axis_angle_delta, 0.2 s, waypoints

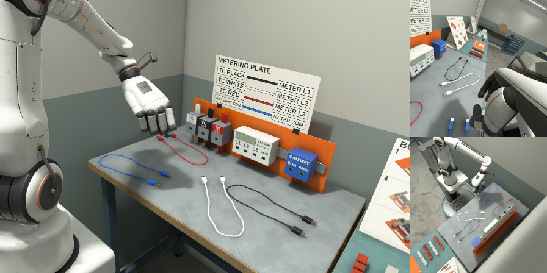R 502 87 193, 21 -4 -98, -16 -99 1, 9, tips 24 45 155, 25 89 157, 9 62 105, -14 57 94, -31 55 85. Base. Camera -101 -543 596, 72 55 -42, 63 -77 8

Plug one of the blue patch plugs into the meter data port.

position: -0.1 0.4 -1.5; rotation: -0.02 -0.05 -1.00 8.5; thumb: 0.0 0.0 0.0; index: 0.0 0.0 0.0; middle: 0.0 0.0 0.0; ring: 0.0 0.0 0.0; little: 0.0 0.0 0.0
base: 0.0 0.0 0.0
